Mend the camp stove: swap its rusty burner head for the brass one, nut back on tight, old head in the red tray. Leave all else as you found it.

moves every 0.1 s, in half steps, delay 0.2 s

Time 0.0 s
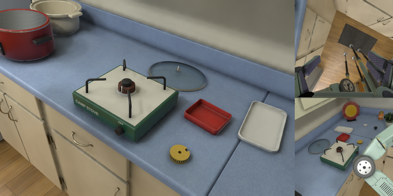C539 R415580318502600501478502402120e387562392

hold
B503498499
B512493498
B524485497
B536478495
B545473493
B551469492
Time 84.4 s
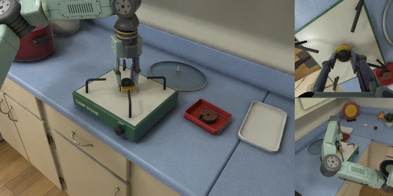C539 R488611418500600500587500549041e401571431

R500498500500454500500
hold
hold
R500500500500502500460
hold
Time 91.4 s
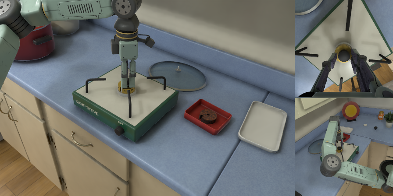C539 R488612418500600500533500406041e401571431

R500500500500394500500e499502502
R500500500500396500500e500500500
R500500500500418500500
R500500500500460500500
R500498500500488500500
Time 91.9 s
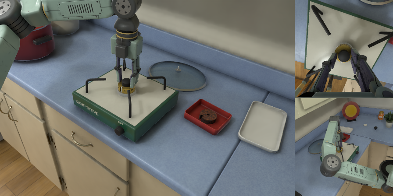C539 R488612418500600500596500471041e401571431

hold
R500500500500500500460
hold
hold
hold
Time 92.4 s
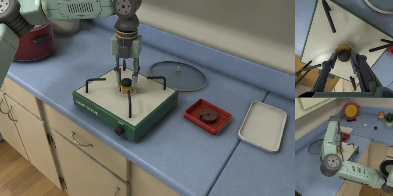C539 R488612418500600500598500482039e401570430

hold
hold
hold
hold
R500500500500524500500
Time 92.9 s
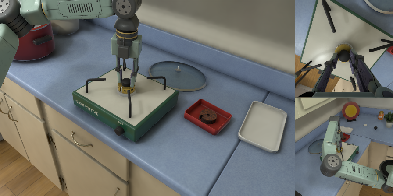C539 R488612418500600500598500482032e401570430

R500500500500564500500
R500500500500592500500
R500500500500602500500
R500500500500602500500
R500500500500602500500
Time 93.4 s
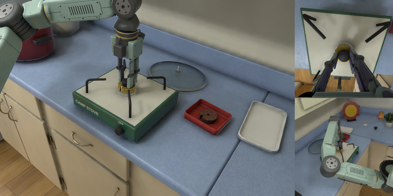C539 R488612418500600500579500438032e402573432

R498500499500604500500e504516506
R498500499500604500500
R498500499500604500500e496496498
R498500499500602500500e496494498
R498500499500604500500e498496499
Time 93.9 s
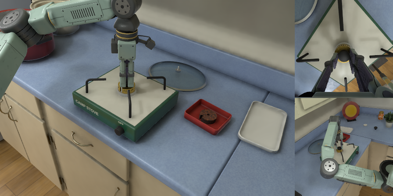C539 R488612418500600500498500400032e404580434

R498500499500604500500e498498499
R498500499500604500500
R497500501500604500500e498496499
R497500501500602500500
R497500501502602501500e500500500
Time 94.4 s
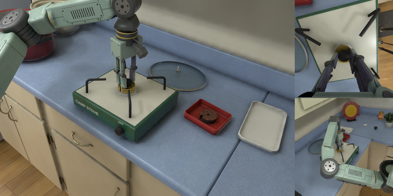C539 R488612418500600500418500442032e404580434

R497500501502598501500e499494497
R497500501500582500500
R499500502500572500500e505508503
R499500502500568500500e499492497
R499500502500570500500
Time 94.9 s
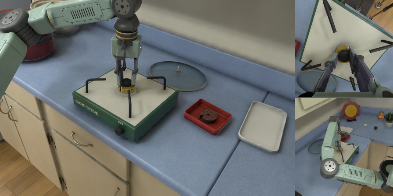C539 R488612418500600500402500522032e404580434

R499500502502570501500
R499500502502556501500e505510503
R499500502502530501500
R501500503500512500500
R501500503
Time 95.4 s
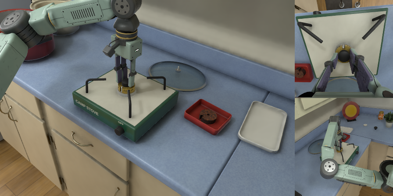C539 R488612418500600500427500569032e405581435

hold
R501500503500516500500e491484496
R501500503500546500500e494484495
R499500502501570498500
R499500502501580498500
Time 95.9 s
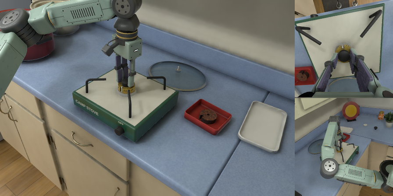C539 R488612418500600499435500576032e404580434

R500500500500580500500
R499500502502580501500e505508503
R499500502502564501500e495484496
R500500500502534501500
hold
